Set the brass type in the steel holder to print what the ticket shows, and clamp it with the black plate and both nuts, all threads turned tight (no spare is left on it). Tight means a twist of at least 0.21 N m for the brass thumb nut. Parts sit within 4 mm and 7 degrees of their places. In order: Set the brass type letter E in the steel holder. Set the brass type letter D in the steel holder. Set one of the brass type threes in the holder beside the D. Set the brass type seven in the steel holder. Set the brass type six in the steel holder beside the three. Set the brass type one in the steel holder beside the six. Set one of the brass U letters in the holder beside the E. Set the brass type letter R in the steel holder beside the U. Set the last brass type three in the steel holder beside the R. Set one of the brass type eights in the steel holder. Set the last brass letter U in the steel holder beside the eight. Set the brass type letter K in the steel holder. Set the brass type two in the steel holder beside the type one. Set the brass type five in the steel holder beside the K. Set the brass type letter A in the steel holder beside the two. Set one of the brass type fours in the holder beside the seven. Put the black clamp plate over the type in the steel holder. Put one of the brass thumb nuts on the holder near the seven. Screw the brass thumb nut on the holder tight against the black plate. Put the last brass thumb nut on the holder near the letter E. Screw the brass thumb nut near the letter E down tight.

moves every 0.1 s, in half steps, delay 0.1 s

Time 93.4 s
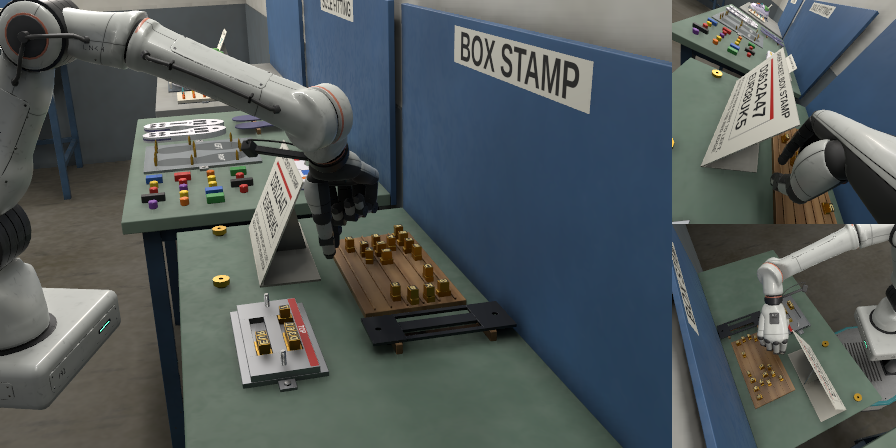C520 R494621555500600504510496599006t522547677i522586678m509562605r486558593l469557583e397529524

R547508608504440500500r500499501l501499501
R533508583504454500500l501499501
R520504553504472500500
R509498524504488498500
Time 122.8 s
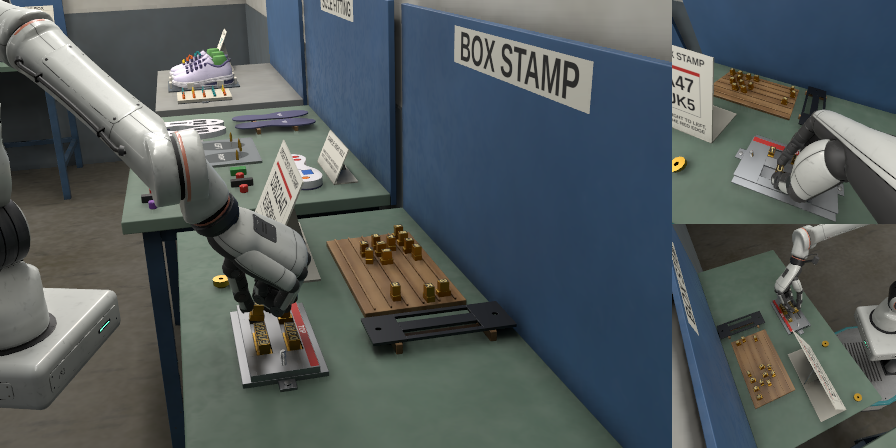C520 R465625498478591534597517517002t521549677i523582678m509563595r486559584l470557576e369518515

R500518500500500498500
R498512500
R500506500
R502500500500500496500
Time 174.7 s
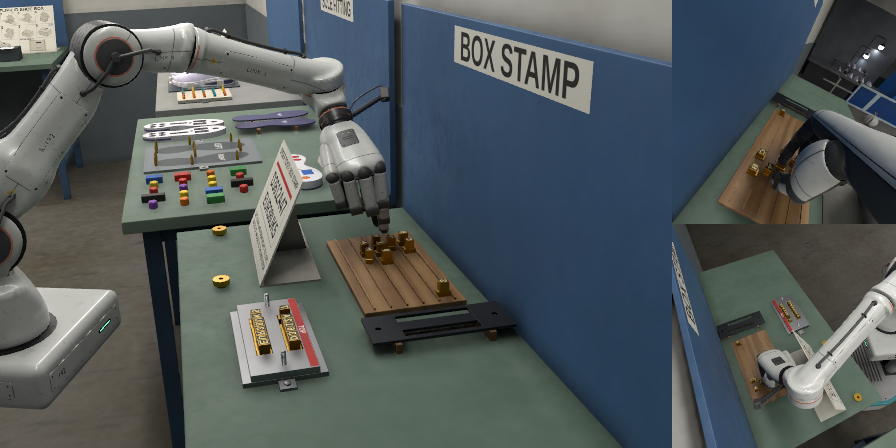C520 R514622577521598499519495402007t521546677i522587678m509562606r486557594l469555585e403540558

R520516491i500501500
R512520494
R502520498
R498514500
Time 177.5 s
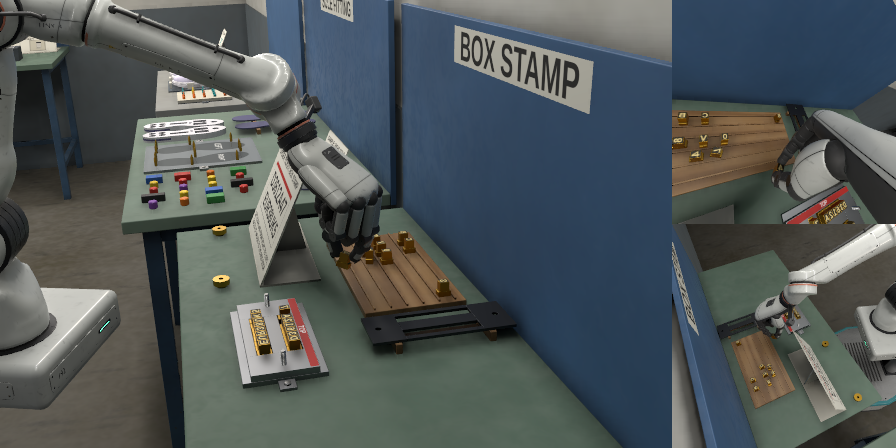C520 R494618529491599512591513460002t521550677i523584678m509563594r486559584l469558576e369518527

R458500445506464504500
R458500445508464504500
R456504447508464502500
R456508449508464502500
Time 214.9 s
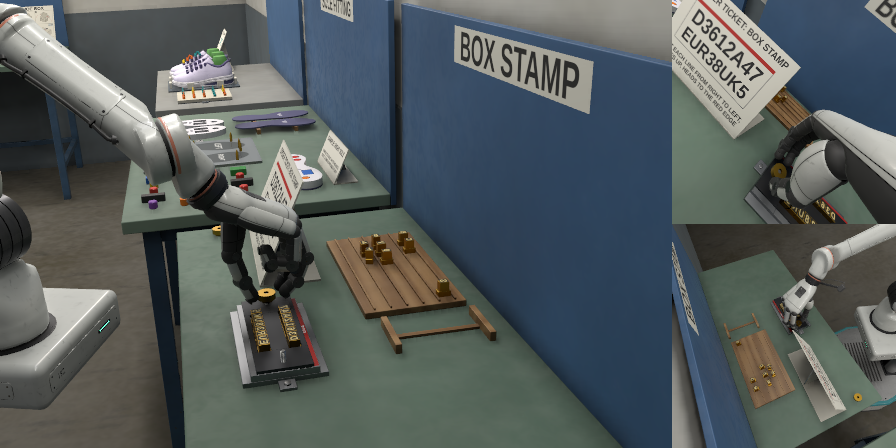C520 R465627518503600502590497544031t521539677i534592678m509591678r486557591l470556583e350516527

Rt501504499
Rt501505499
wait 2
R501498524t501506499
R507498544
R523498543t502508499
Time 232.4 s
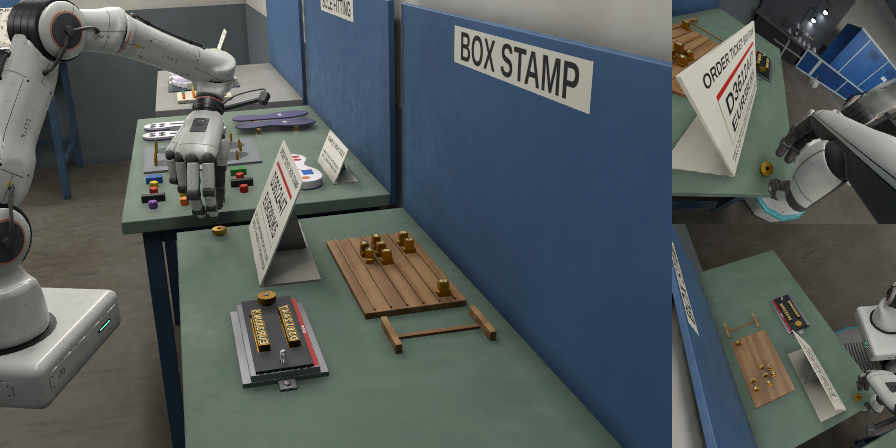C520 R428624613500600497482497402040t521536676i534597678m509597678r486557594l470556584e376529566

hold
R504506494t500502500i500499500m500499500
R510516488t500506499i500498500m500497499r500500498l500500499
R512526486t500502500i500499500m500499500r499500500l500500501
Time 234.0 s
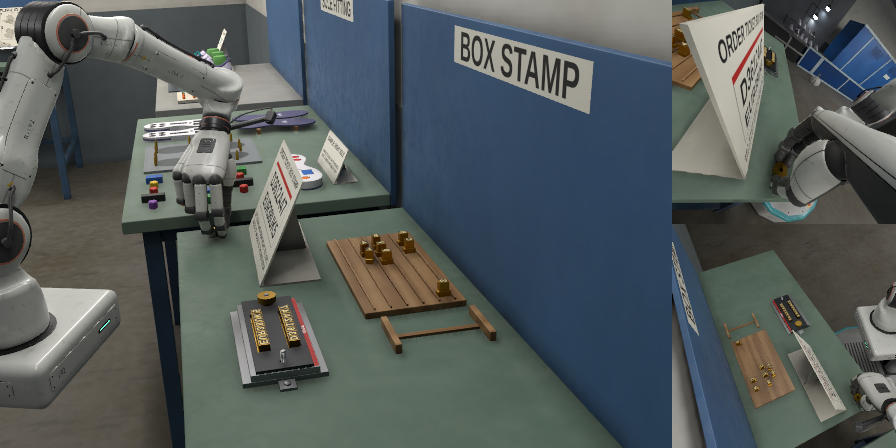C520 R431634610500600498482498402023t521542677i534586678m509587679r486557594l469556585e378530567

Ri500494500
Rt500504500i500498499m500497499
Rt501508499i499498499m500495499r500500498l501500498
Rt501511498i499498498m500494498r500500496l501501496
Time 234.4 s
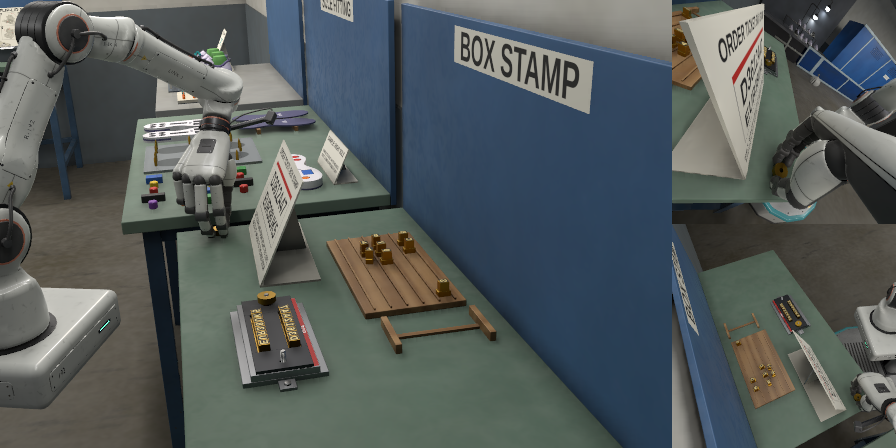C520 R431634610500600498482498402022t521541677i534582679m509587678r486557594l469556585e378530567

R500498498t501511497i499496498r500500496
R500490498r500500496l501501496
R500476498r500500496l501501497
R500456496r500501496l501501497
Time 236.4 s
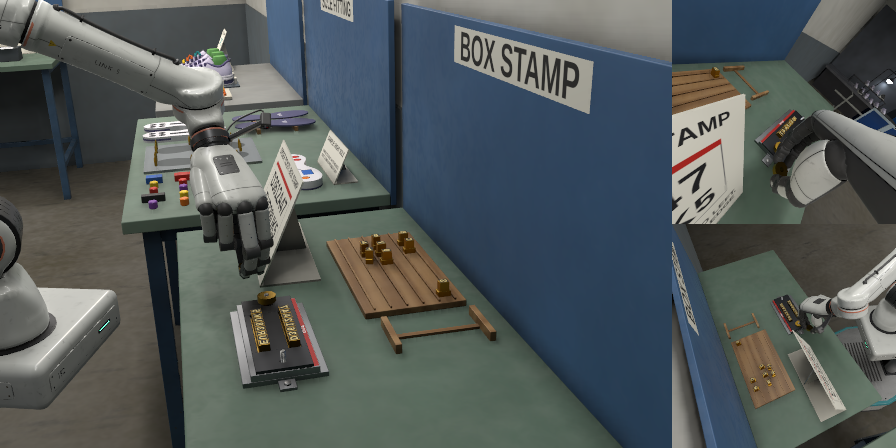C520 R459621524500600499549500413020t522544676i534583678m508587678r485560580l469560572e346516526

R538494371496470496500
R540494369496470496500
R540496369496472496500
R538502375496474496500
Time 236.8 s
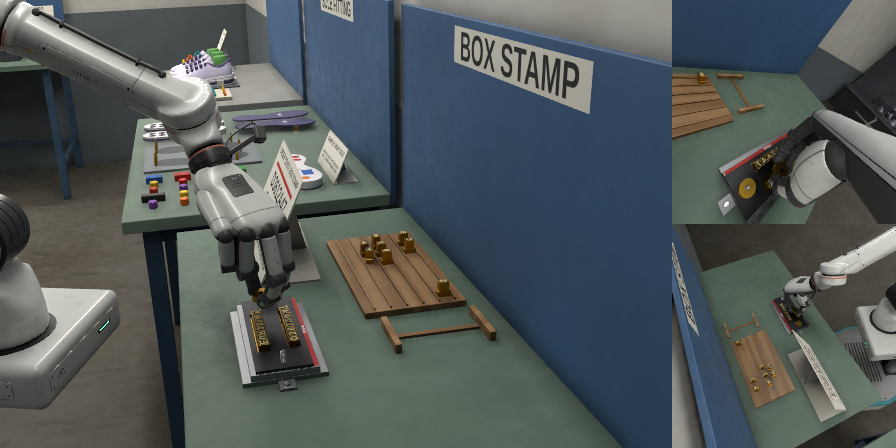C520 R467621496500600500567500426020t522544676i534583678m508587678r485560580l469560572e348516527

R536506381496476496500
R527508407496482496500
R516506440496488496500
R507502470
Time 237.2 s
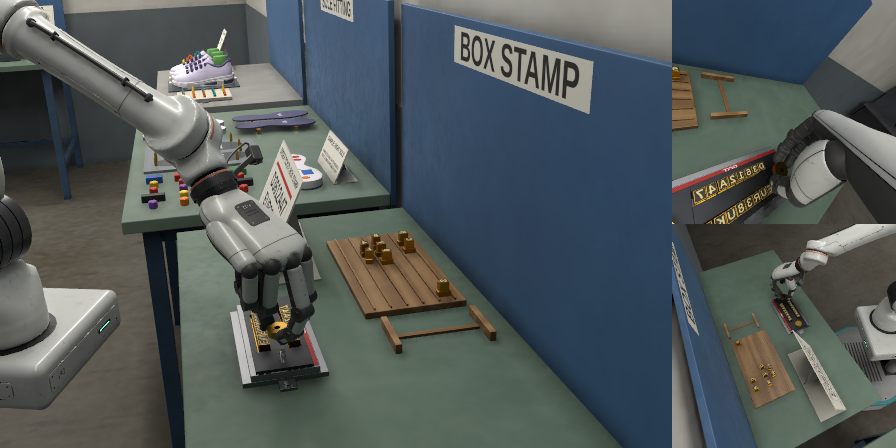C520 R474622475501600500579499438020t522544676i534583678m508587678r485560580l469560572e357516524

R502500490t499509498m500494497r500501499
hold
R500498500498500498500
R500498500498500498500
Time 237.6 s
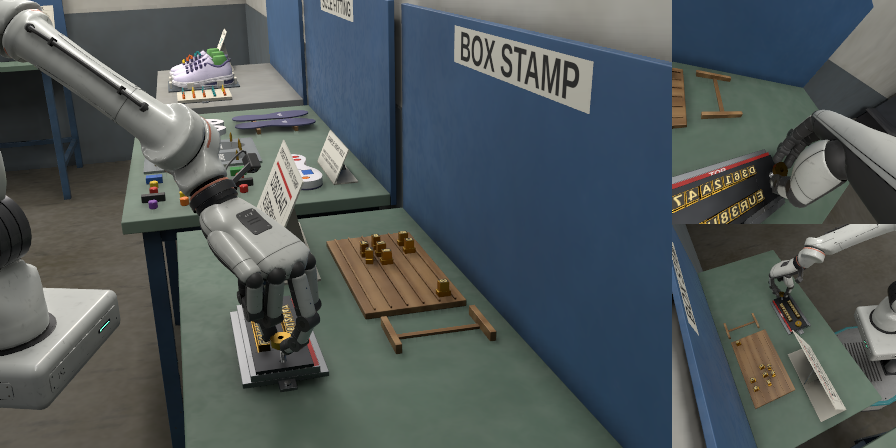C520 R475623472502600499579498439020t521543676i534582678m509586677r486561579l469560572e357516524

Rt500507499i499498500m500496499
hold
hold
Ri500497499r500500501
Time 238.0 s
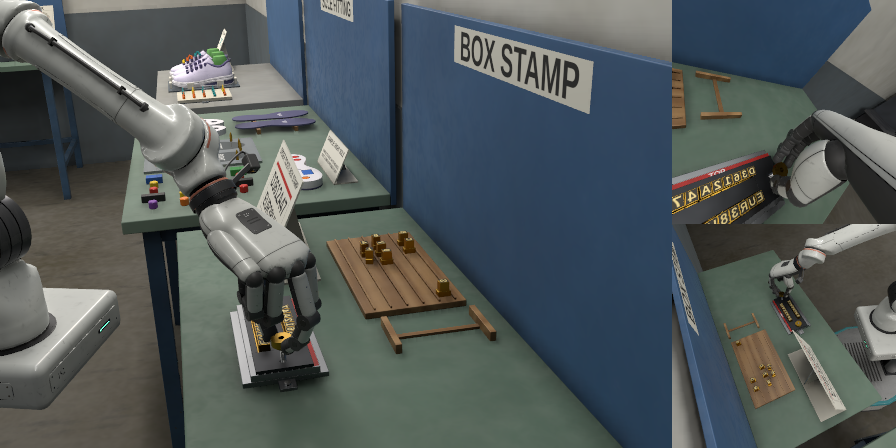C520 R475623472503600498579497439020t521543677i533583678m509587678r486561579l469560572e357516524

hold
hold
R498498502
hold
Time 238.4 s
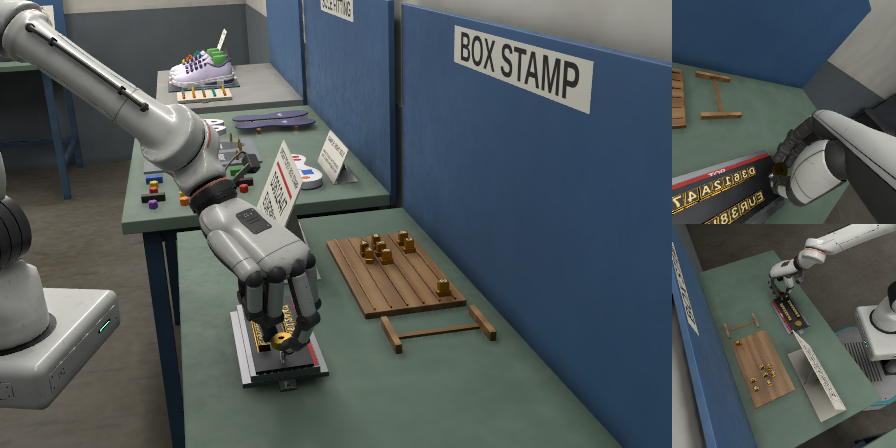C520 R475623472503600498579497439020t521543677i534582678m509587678r486561580l469560572e357516524

hold
hold
R498500502502500500500
R500502504
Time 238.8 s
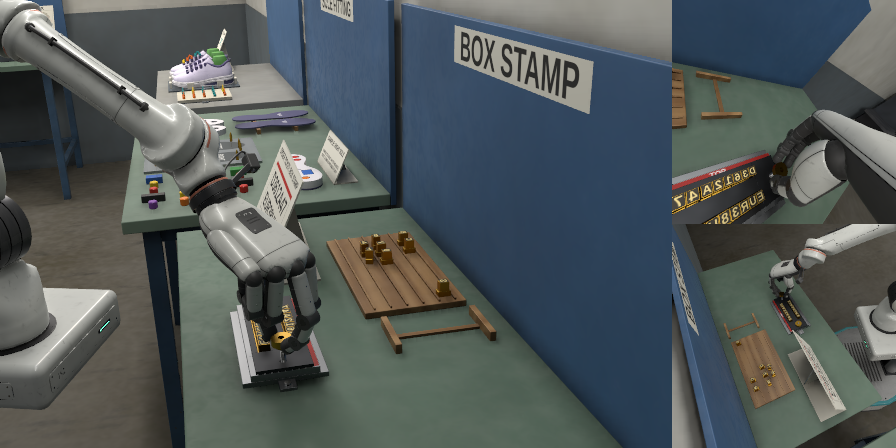C520 R475623473503600498579497439020t521543677i534582678m509587678r486561580l469560572e357516524

R500504504
R500506502
R498504500
R496502500
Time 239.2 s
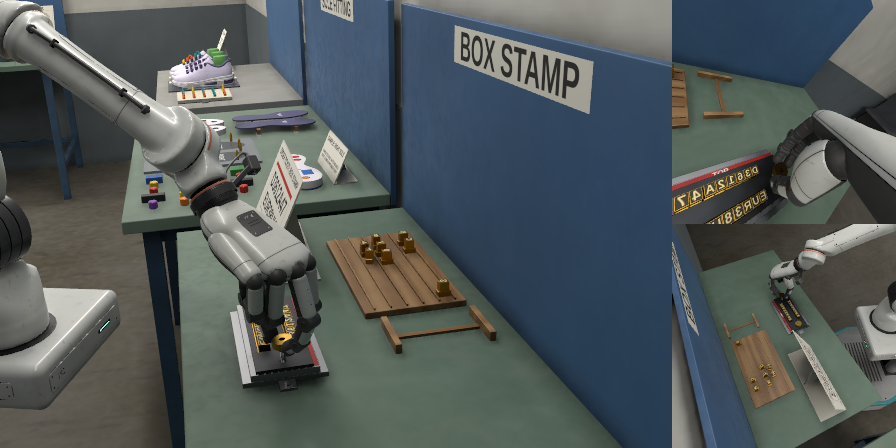C520 R475624473503600499579497439020t521543677i534582678m509587678r486561580l469560572e358516524

R496500498
hold
R500500498
R502500498
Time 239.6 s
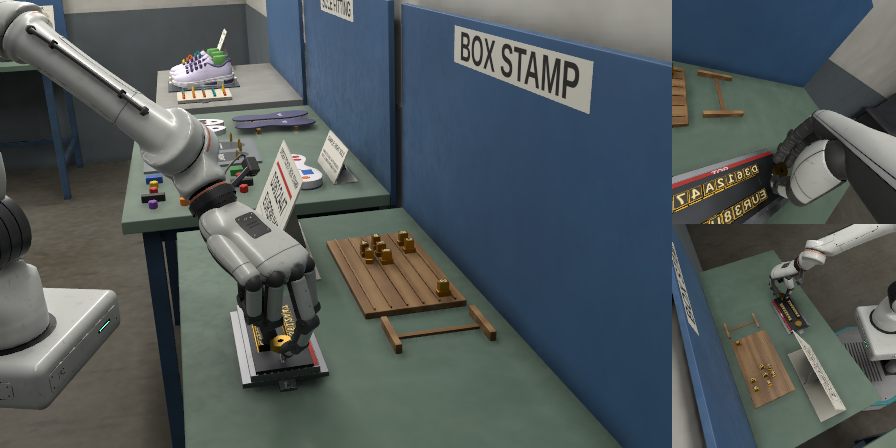C520 R475624473503600499579497439020t521543677i534582678m509587678r486561580l469560572e358516524

R502500500
R502500502t501507498l500499501
R500500504
R498500502
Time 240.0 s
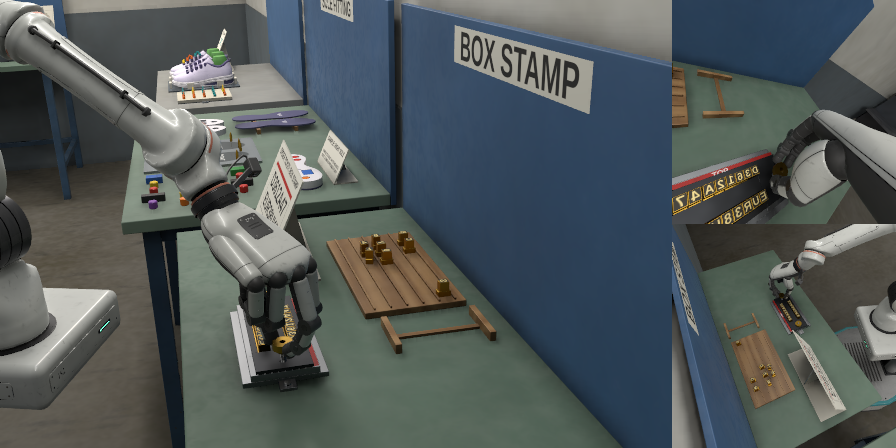C520 R475625473503600499579497439020t521543677i534582678m509587678r486561580l468559573e358516524

R496502500
hold
R498502500
hold
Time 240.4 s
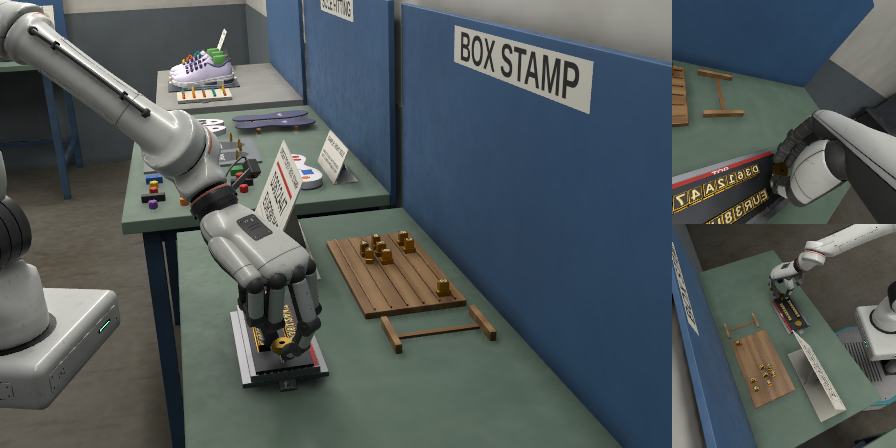C520 R475625473503600499579497439020t521543676i534582678m509587678r486561580l468559573e358516524

hold
hold
R498502500
R498506500
R500508500500508500500
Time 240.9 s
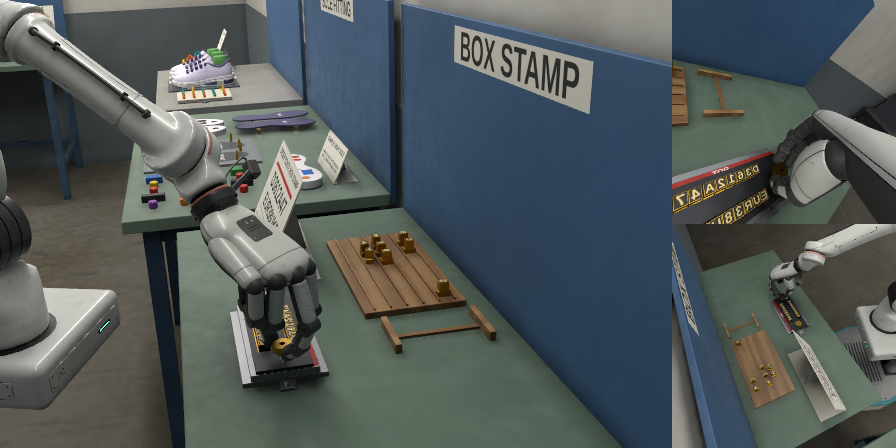C520 R475626473503600499579497439020t521543676i534582678m509587678r486561580l468559573e358516524

R500508500500518500500
R500504502500532500500
R498500502500546500500t501508498i499496498m500494497r500501499l501500499
R500498500500568500500t502509498i499495498m500493497
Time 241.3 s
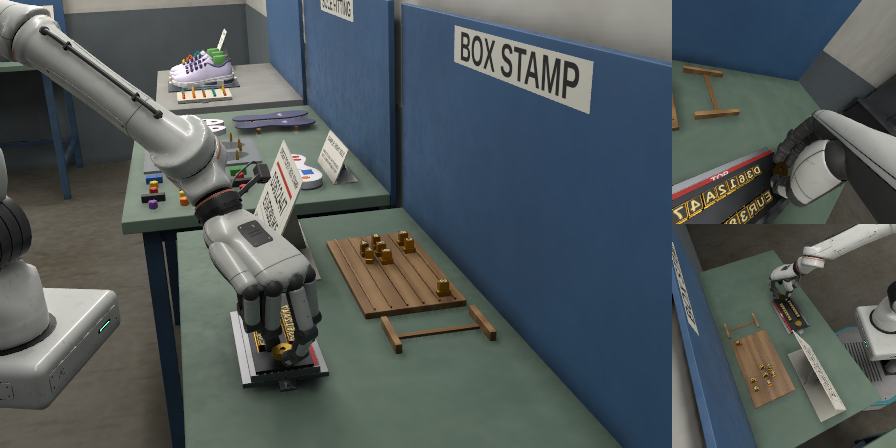C520 R475627473503600499567497426020t521544676i534583678m509587678r486561580l468559573e361516524

R500498498500584502500m500492497
R500498498498592502500
R500498500498594502500
R500498500500582502500
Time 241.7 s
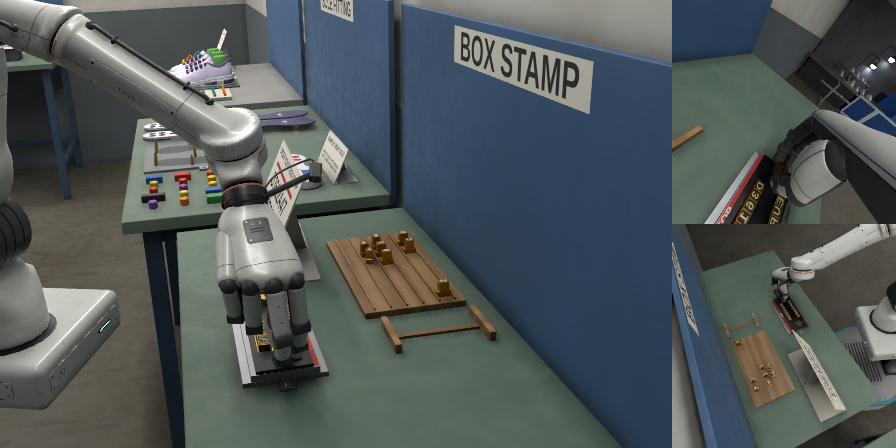C520 R475627472502600498511497401020t522543676i534582678m509587678r486561580l469559572e377520523

R500498500500560502500t501508498i499496499m500495498
R500498500500536502500t501503499i500499500m500498499
R500498502500514502500t500499500i500501500m500501500
Ri500501500
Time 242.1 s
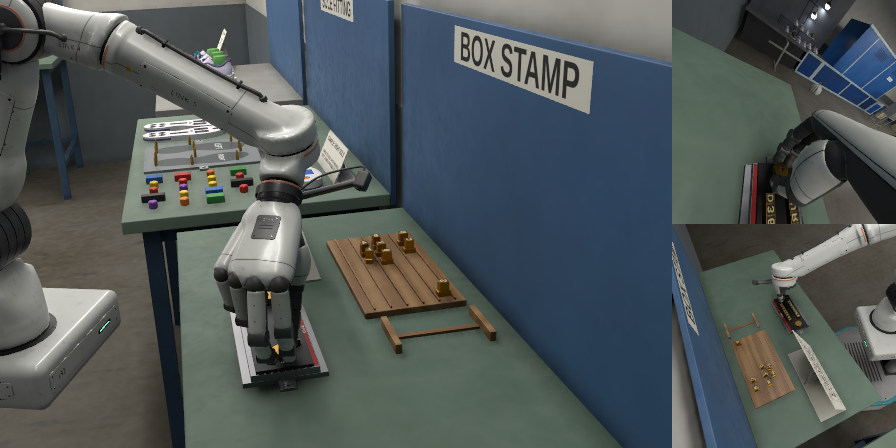C520 R475627472500600497473497404021t521543676i534582678m509587678r486561580l469559572e386523522

Rt500498500i500502500m500501500
Rt501497500i500502500m500502500
Ri500503500
Rt500499500m500502499
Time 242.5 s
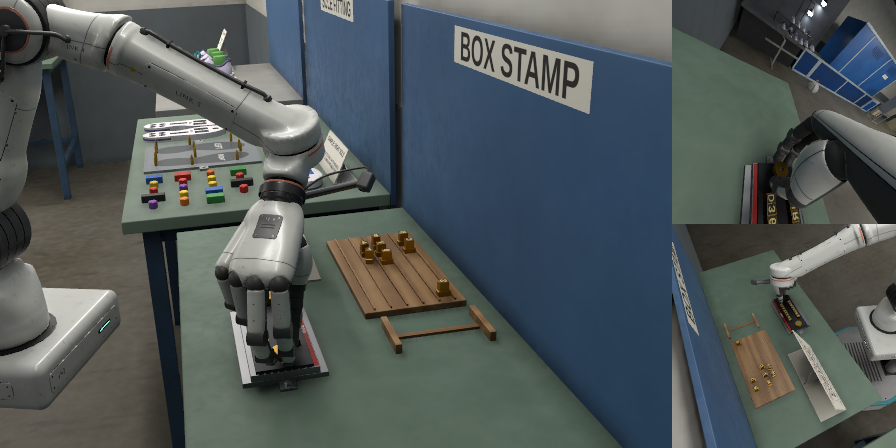C520 R475627472500600497472497404026t522540676i534585678m509590678r486561580l469559572e386523522

Rt500501500
R496498498i500501500m500501500r500499501l500499501
R496496496i500504500r500497504l501498505
R496496494r500498504
R494496494r500498509l501498508
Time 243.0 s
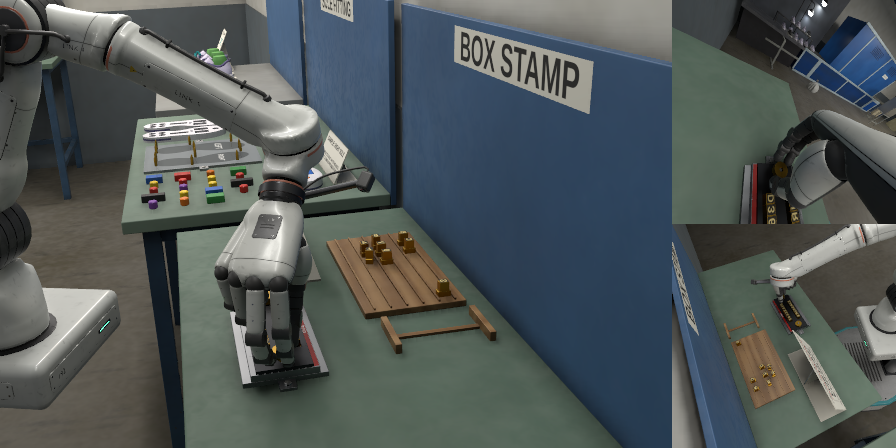C520 R475627472500600497472497404028t522541676i534588678m509592678r486560581l469558574e386523522

hold
Rt499502500r500499506l501499505
hold
Rt499503500
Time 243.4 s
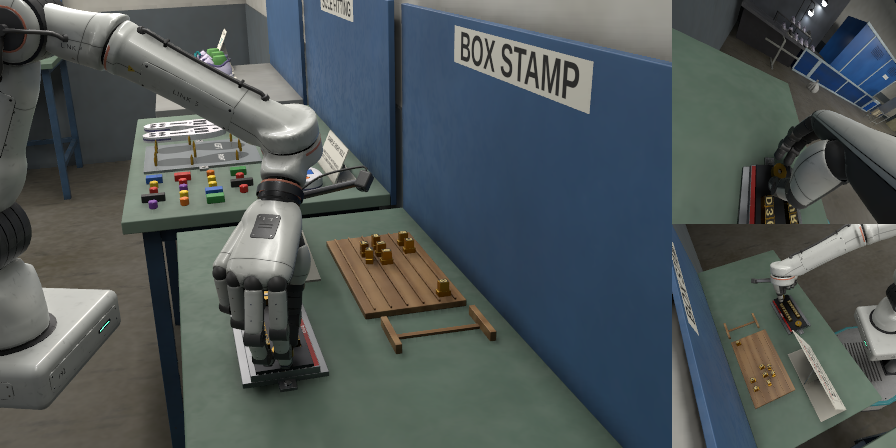C520 R475627471500600497472497404031t522539677i534591678m509592678r486558591l470555583e385523521

Rr500500501
Rt498504499
R498498498
R510498486t498504499
R523498469500500502500t499505499
R515498456
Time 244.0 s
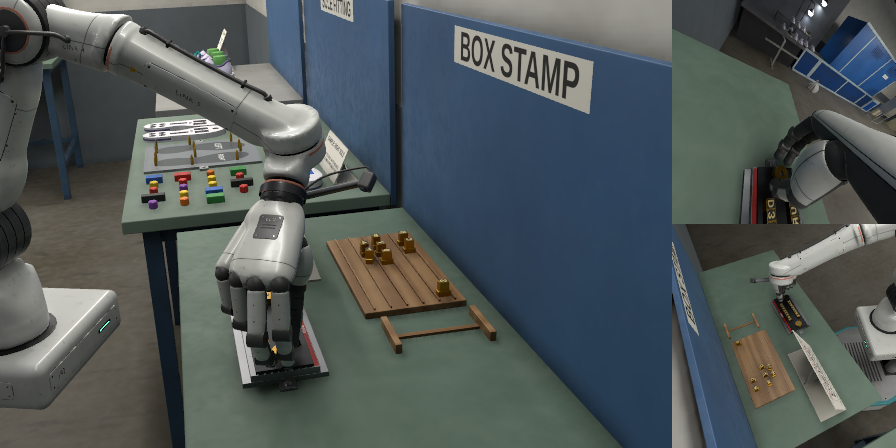C520 R477627469499600497472497404034t519536677i534591678m509592678r486558592l470555583e388524520

R496498450t502509498
R471498459t500510498
R453498474t498508498
R450498502t496503499
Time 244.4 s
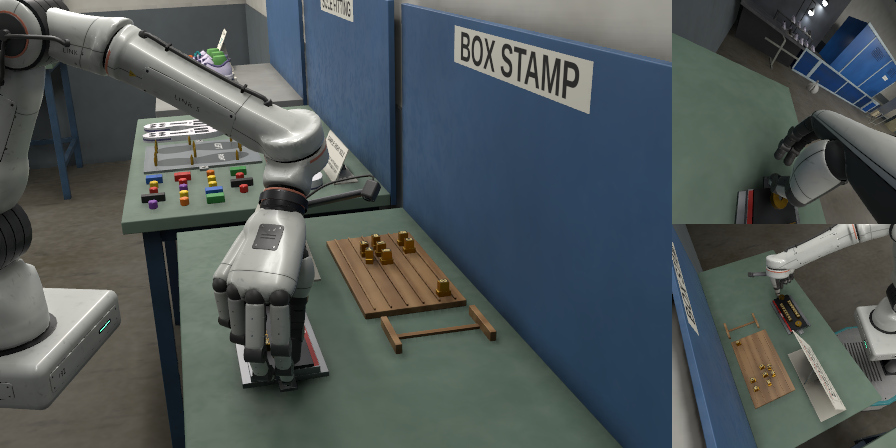C520 R473627461499600498472497404024t522546676i534591678m509592678r486558592l470555583e386523518

R459498527t498498501
R481500541t500495501i499501500r500500501l500500501
R501500546r500500502
R525500539t501493501l500500501
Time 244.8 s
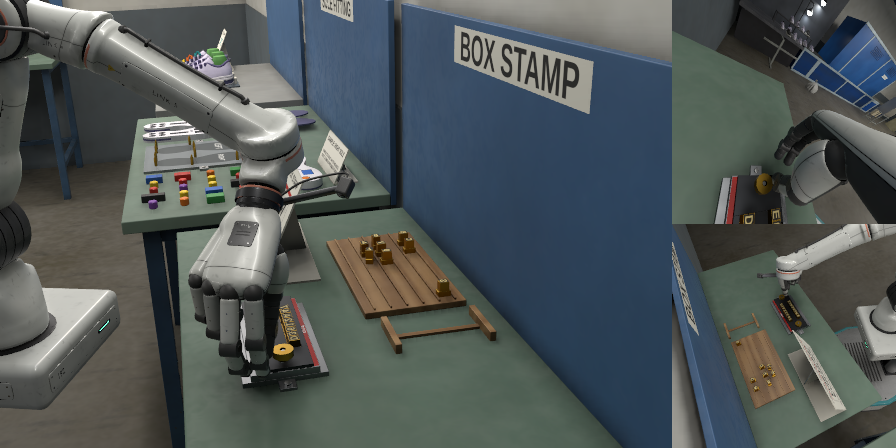C520 R468627468499600497472497404023t519548675i533592678m509592678r486558592l470555584e381521521

R543500523t502491502
R550498498t506492502
R545500473t509497502
R521500457t508502501
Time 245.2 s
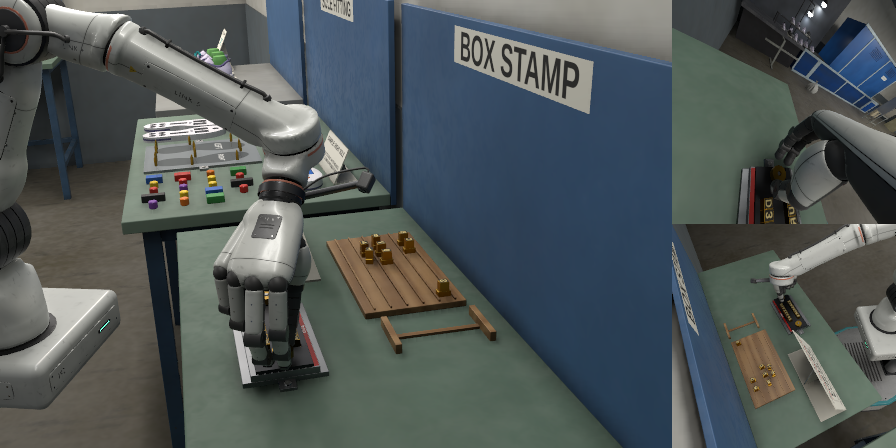C520 R477627469499600497473497404036t520534678i533592678m509592678r486558593l470555584e388524520

R498500450t505505500
R473498459t501505499
R457498477t499506499
R452498502t496504499
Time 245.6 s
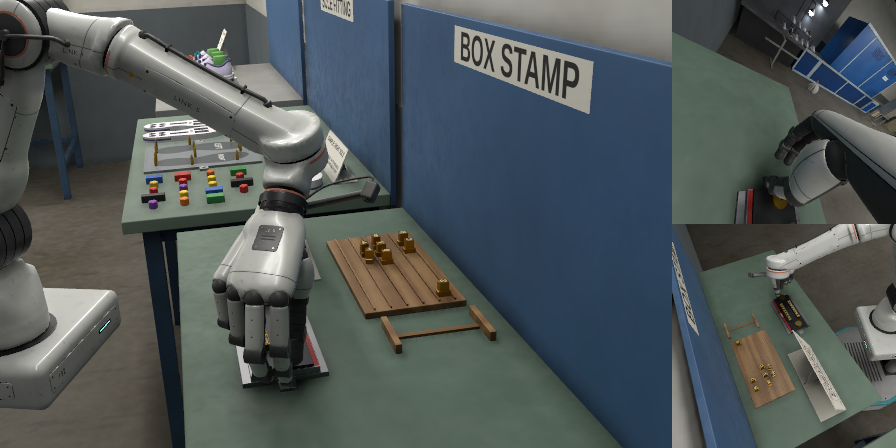C520 R474627461499600497472497404029t529541677i533592678m509592678r486558593l470555584e386523518

R455500527t493501499
R477500543t492498500
R500500550t493494501
R525500541t496491501
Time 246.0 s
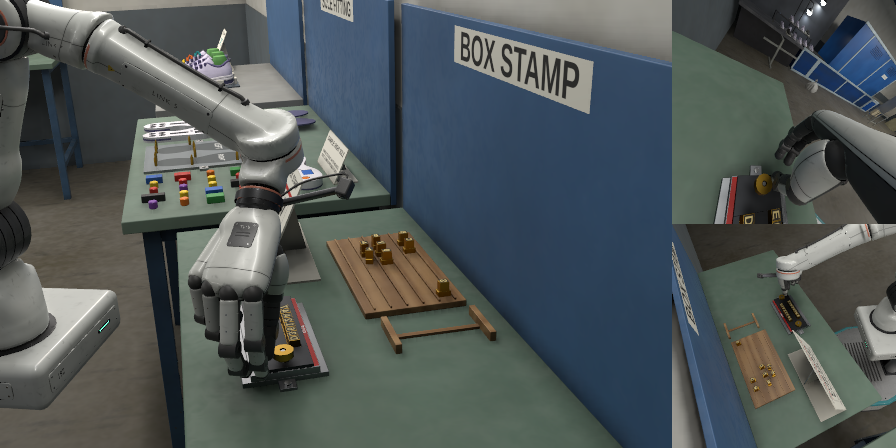C520 R468627468499600497472497404022t519548675i533592678m509592678r486558593l470555584e381521521

R543500523t499490502
R550500498t503491502
R543500473t507496501
R521500457t508501500
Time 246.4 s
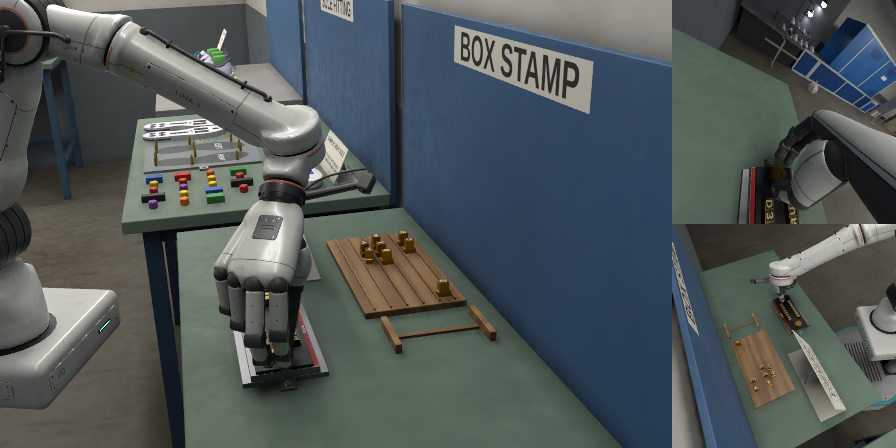C520 R477627469498600497473497404037t517533678i533592678m509592678r486558593l470555584e388524520

R498500450t506506499
R473498459t503508499
R455498477t500510499
R450498502t496509499
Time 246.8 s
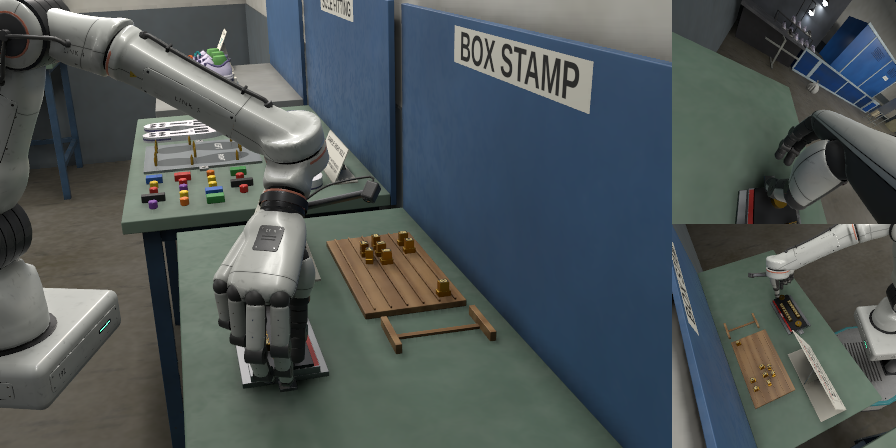C520 R474627461499600497472497404032t531538677i533592678m509592678r486558593l470555584e386524518

R453498525t491506499
R477498543t491501500
R500502550t493496500
R525500541t495492501
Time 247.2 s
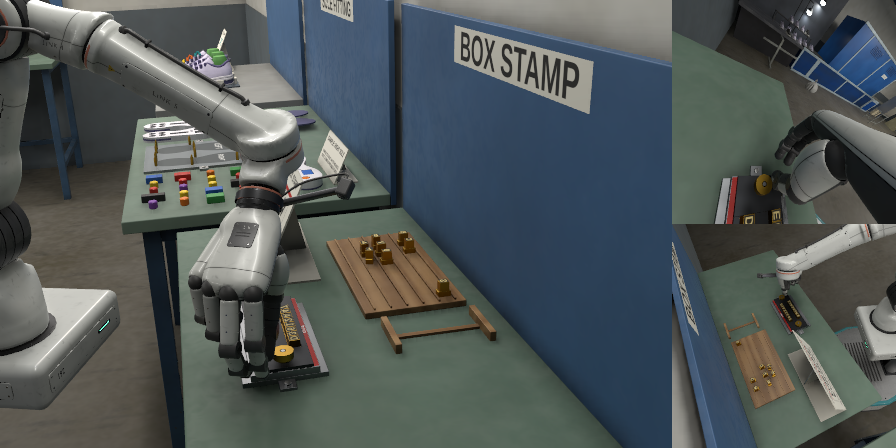C520 R468627468499600497472497404020t519550675i533592678m509592678r486558593l470555584e381521521

R541500525t499490502
R536500511t503491502
R518502503t507494502
R504500498t507498501
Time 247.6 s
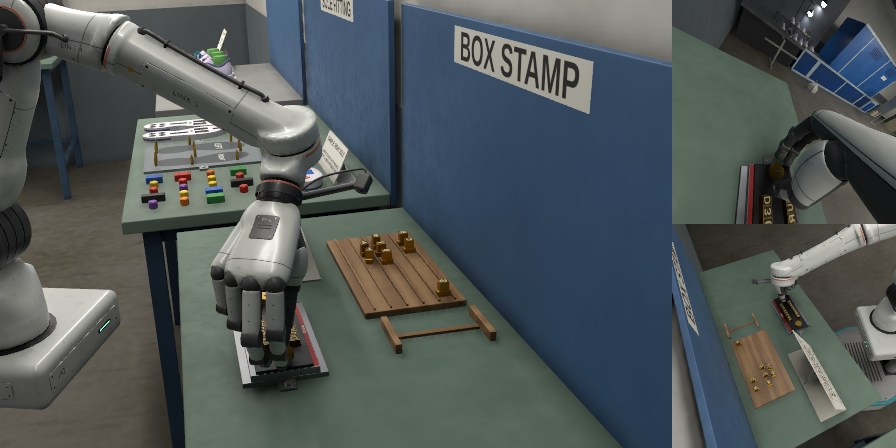C520 R474628471499600497472497404032t517538677i533592678m509592678r486558593l470555584e386523521

Rt506500501
Rt504502500
Rt503503500
Rt502503499
Rt501504499
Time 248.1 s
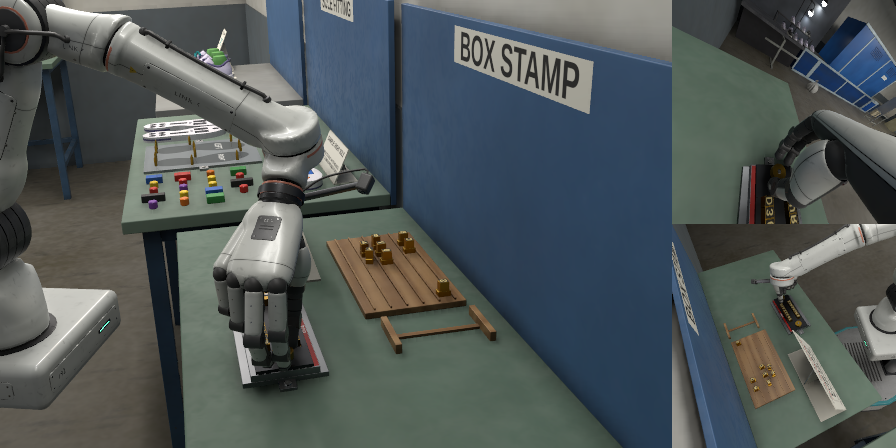C520 R474628471499600497472497404032t523539677i533592678m509592678r486558593l470555584e386523521

Rt500504499
hold
R504498494t499505499
R519498479
R521498463
R508500452t501507499
R483500453t500508499
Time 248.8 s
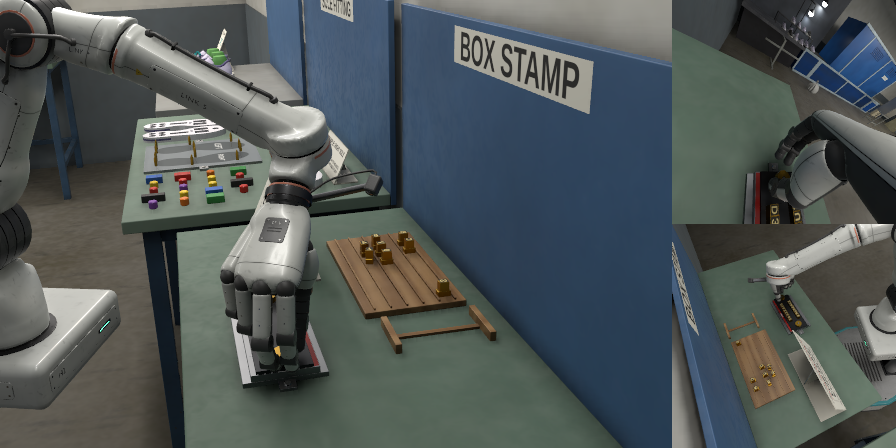C520 R478627466499600497472497404032t523538677i533592678m509592678r486558593l470555584e390525519

R461498467t498507499
R450498490t497504499
R453500517t496501499
R469500535t499497500
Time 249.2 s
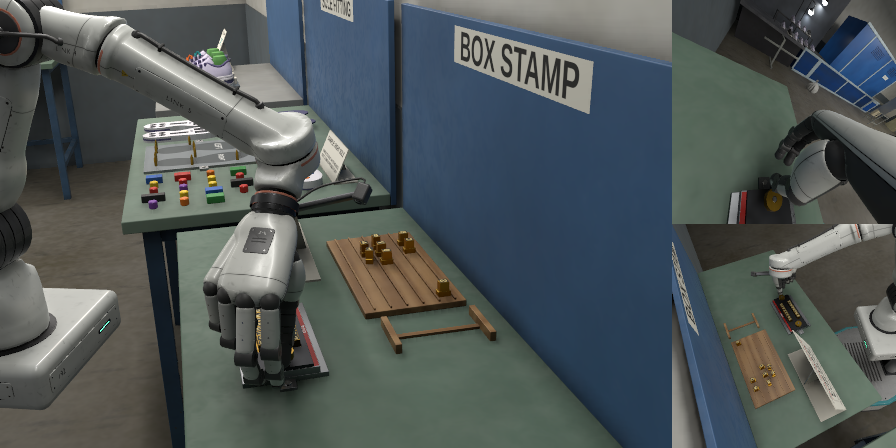C520 R470628461499600497472497404025t522546676i533592678m509592678r486558593l470555584e383522519

R491500546t499495501
R513498542t500492502
R535498533t502491502
R548500511t504491502
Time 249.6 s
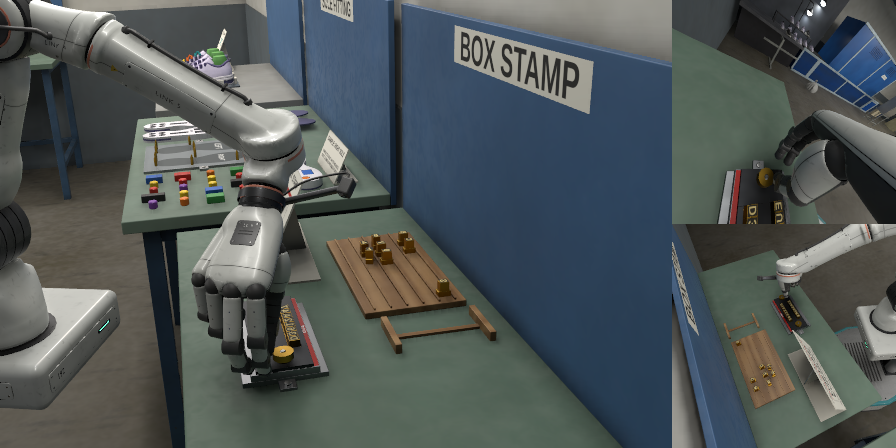C520 R469628470499600497472497404025t517545676i533592678m509592678r486558593l470555584e383522521

R548502486t508494502
R533502463t508499501
R510498452t506503500
R485498456t502505499
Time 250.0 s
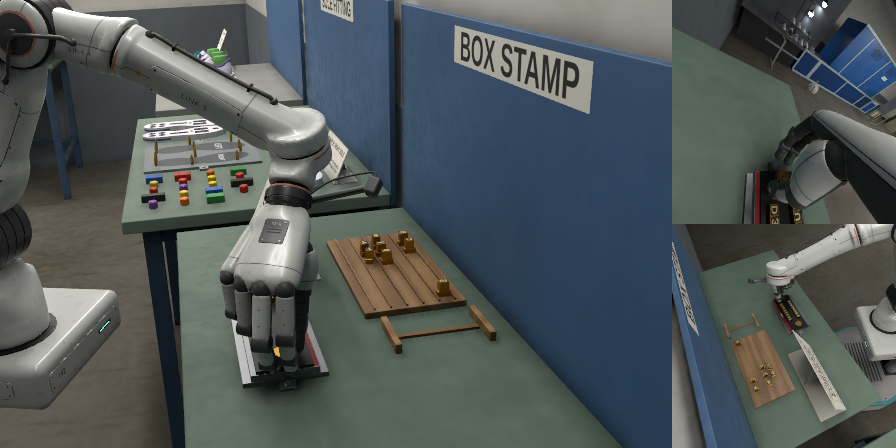C520 R478628468498600497473497404036t523534678i533592678m509592678r486558593l470555584e389525520

R463498469t500506499
R452498488t497505499
R450500512t493504499
R461500535t491500500
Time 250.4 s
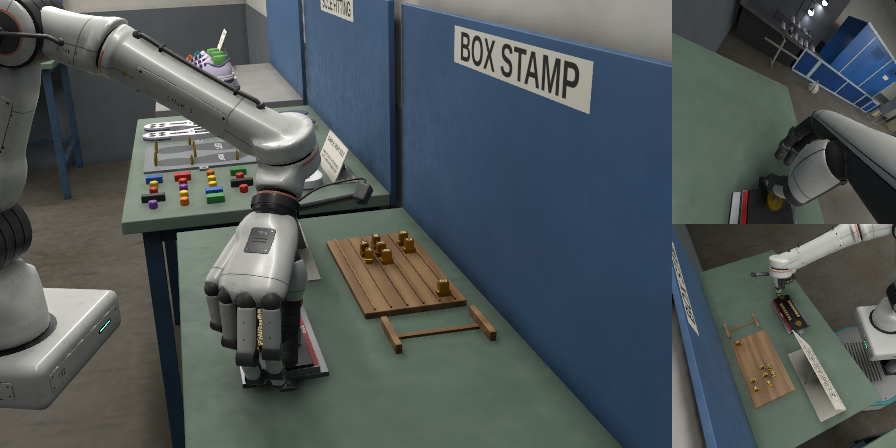C520 R471628461499600497472497404027t528544676i533592678m509592678r486558593l470555584e383522519

R482500553t493497500
R510500552t495494501
R537500533t498495501
R546500511
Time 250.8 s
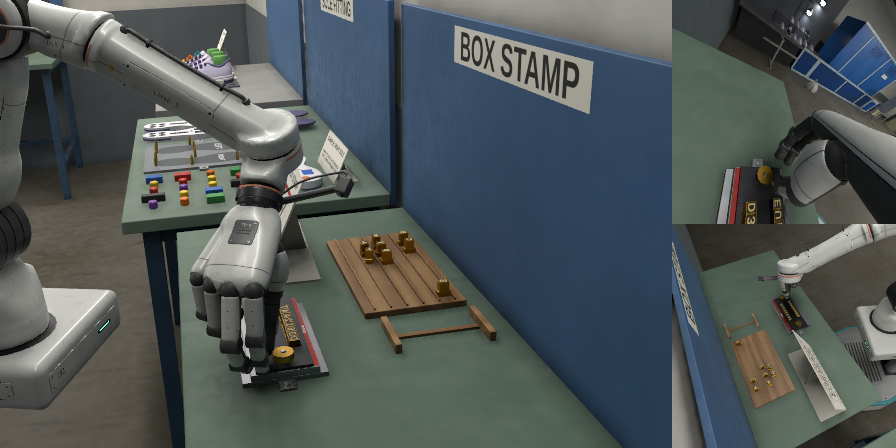C520 R469628471499600497472497404028t518543676i533592678m509592678r486558593l470555584e383522522

R528500501t502498501
R508498498t505500500
R500498498t505501500
Rt505502499
